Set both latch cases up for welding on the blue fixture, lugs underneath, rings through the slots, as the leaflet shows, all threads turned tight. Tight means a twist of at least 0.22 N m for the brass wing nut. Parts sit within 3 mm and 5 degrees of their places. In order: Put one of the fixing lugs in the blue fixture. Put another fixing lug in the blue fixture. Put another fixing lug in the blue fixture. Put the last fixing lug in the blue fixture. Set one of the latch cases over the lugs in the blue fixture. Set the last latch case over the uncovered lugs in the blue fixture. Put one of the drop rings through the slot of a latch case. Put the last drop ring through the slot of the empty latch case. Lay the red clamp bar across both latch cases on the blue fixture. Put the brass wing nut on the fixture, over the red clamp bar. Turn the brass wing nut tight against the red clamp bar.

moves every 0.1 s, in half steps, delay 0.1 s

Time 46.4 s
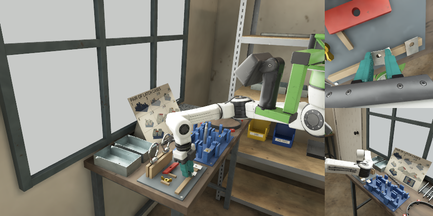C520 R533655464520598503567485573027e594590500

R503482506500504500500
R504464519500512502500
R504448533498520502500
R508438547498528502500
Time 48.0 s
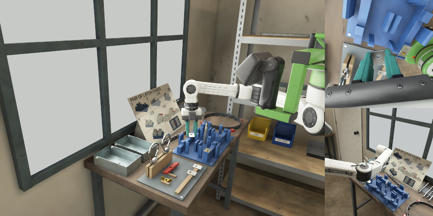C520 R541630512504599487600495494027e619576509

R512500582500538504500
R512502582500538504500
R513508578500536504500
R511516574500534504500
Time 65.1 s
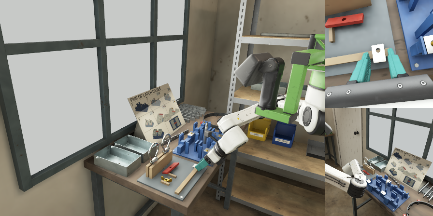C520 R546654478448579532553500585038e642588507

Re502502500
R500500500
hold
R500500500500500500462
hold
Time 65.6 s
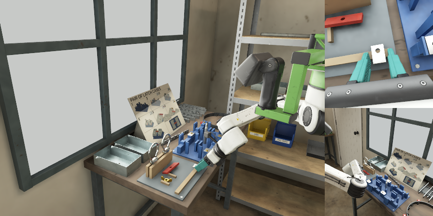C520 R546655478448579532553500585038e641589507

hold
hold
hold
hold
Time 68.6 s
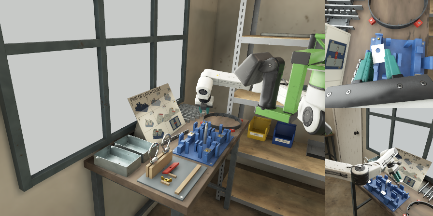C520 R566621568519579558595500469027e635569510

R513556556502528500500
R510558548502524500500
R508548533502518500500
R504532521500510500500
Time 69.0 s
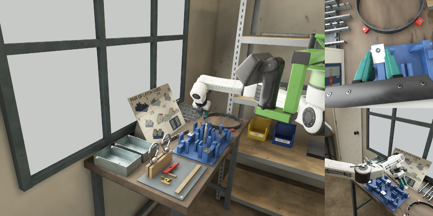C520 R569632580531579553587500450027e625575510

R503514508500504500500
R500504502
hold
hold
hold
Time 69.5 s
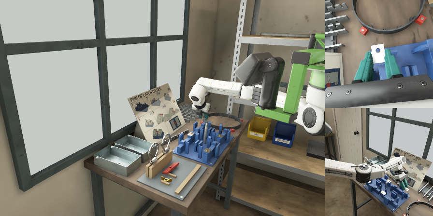C520 R569635581532579552585500447027e621577509

hold
R500498500
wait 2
R500506500
R500516500
R500526500
R500532500
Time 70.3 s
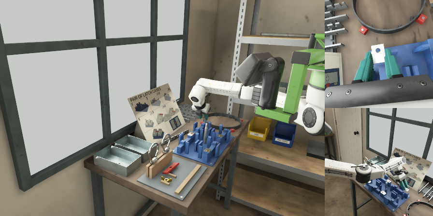C520 R569637582532579552585500447027e621578509

R500532498
R500524498
R500514500
R502508500500502500510
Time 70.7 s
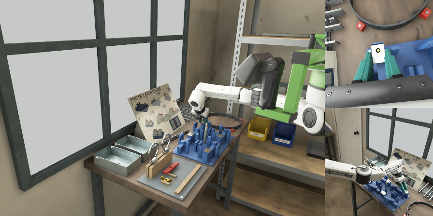C520 R569643581532579552585500447027e620581509

R502504500500502500506
R500500500
hold
hold
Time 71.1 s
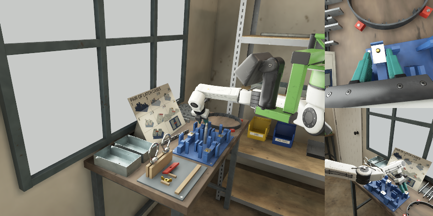C520 R569644582533579552585500447033e619581509

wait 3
R497492494
R492484487500498500500
R479470477500494500500
R466458466500490500500
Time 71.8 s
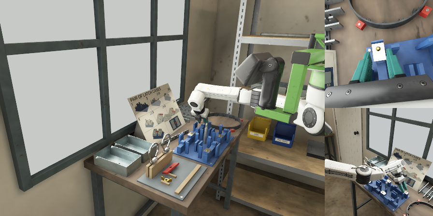C520 R568642580532579552585500448033e620580509

R447448453498484500500
R434444446498480500500
R426442443498476500500
R427442441498474500500
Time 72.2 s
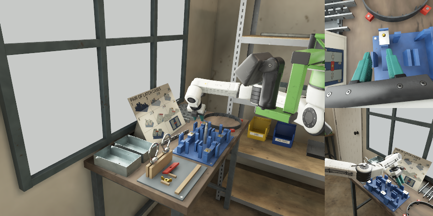C520 R558633571526580555590500457033e619575509

R425444440498474500500
R425448438498474500500
R423456438498474500500
R419466436498472500497
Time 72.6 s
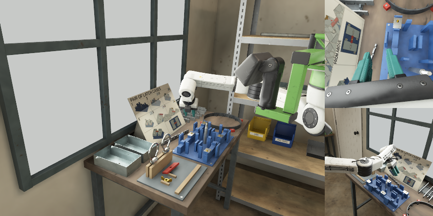C520 R542621558516580558597499475033e614569509

R415480433498470500500
R414492431498470500500
R412500429498470500500
R412500429498468500495
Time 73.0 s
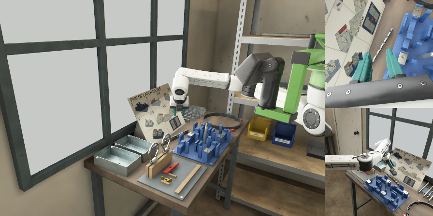C520 R522616542502581558600498499030e602566506

R412500429498468500500
R412500429498468500500
R412500427498468500500
R414500427498468500496
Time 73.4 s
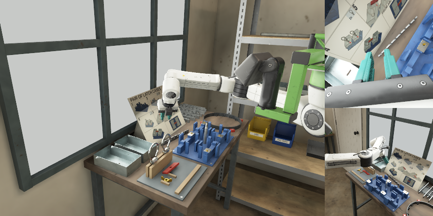C520 R505616529491582557598498519025e593566502

R414500427496468500500
R412500427496468501500
R412498427498468502500
R412498427498468500495
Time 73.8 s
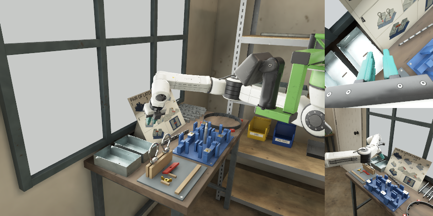C520 R486617513478583551591498542021e581567496

R414500427498468500500
R416504429498468500500
R421512434498470502500
R429526439498472502500
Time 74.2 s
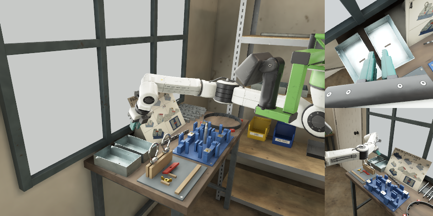C520 R468617498468584543579498562016e569568486

R440544446500476502500
R449556453500478500500
R453562458498478500500
R453564460498478500500
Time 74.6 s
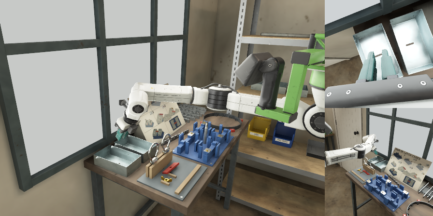C520 R454626486460584536566499575016e560573477

R456562460498480502500
R460558463500482502500
R471544474500486500500
R480526481500490500500
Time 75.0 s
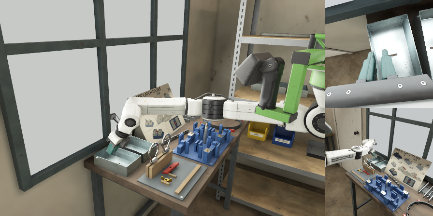C520 R444640477455585528553500585016e552581464

R491510491
hold
hold
hold
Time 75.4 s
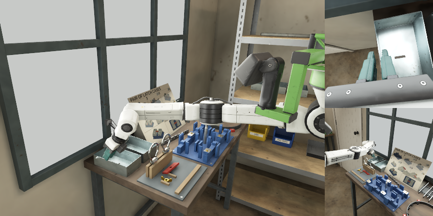C520 R442643476454585526550500587016e551582463

hold
R500504500
R500508500
R500516500
R500522500
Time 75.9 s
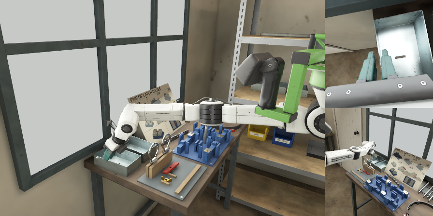C520 R442644476454585526550500587016e551582462

R500528500
R502530500
R502530500
R500528500
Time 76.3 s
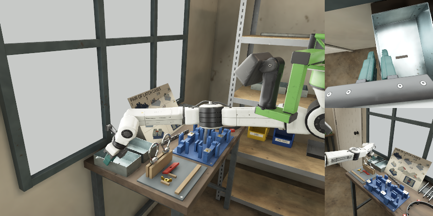C520 R442650476454585526550500587016e551585461

R500528500
R500526500
R500518500
R500510500
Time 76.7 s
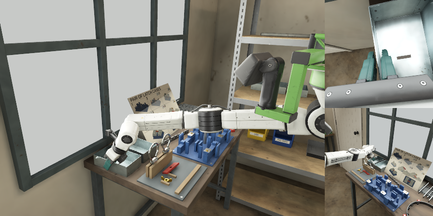C520 R442656476454585526550500587016e550588458

hold
hold
R500498500500498500484
R500500500
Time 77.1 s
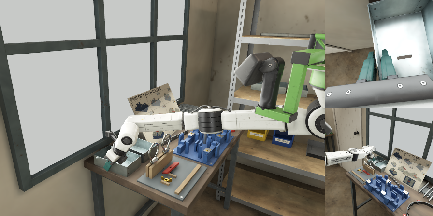C520 R442657476454585526550500587016e550588457

R500500500500500500500
hold
hold
hold
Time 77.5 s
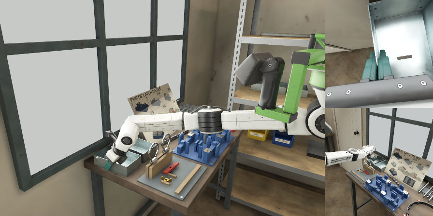C520 R442657476454585526550500587007e550588457

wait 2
R500492500
R500480500
R500456500
R500434500
R502412500
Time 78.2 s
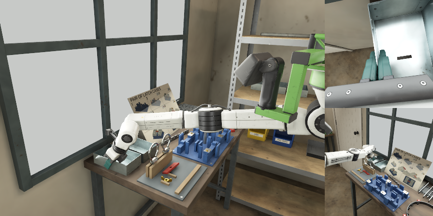C520 R442653476454585526550501587007e550587459

R502400498
R502396500
R500398500
R500398502
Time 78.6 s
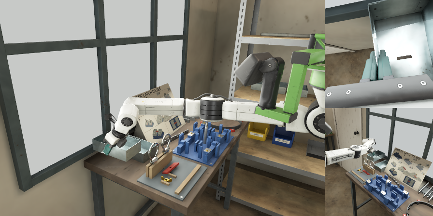C520 R442634476454585526550501587007e552577465

R504402502
R521420511e516468530
R540442523e534486551
R564468538e555498575
